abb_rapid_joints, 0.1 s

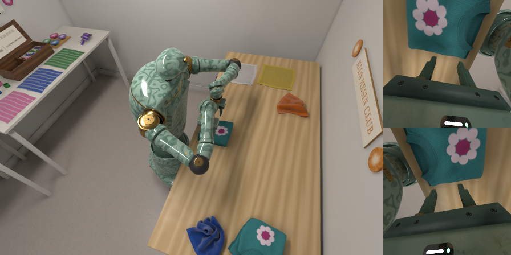R joints 92 24 -76 131 -140 130 148, 352 -67 903, 0 0 -100, 100 0 0, 51. L joints 93 29 -78 133 134 -127 58, 351 89 900, 0 1 -100, -100 0 0, 51. Torso joints 220. Base. Camera 578 -736 1894, -27 54 -80, 94 34 -8
T_ROB_R: MoveAbsJ [92.1,24.3,-76.4,130.8,-139.5,130.4,147.8], vmax, fine, tool0;
T_ROB_R: g_MoveTo 51.1;
T_ROB_L: MoveAbsJ [93.4,29.2,-78.0,133.4,133.7,-127.0,58.4], vmax, fine, tool0;
T_ROB_L: g_MoveTo 51.1;
Set_torso [220.1];
Set_base [0.0,0.0,0.0];

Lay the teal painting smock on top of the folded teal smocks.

T_ROB_R: MoveAbsJ [95.4,25.9,-75.8,123.9,-137.0,129.5,140.5], vmax, fine, tool0;
T_ROB_R: g_MoveTo 58.1;
T_ROB_L: MoveAbsJ [94.0,30.0,-74.6,126.4,136.5,-130.2,52.5], vmax, fine, tool0;
T_ROB_L: g_MoveTo 58.1;
Set_base [0.2,0.0,0.0];
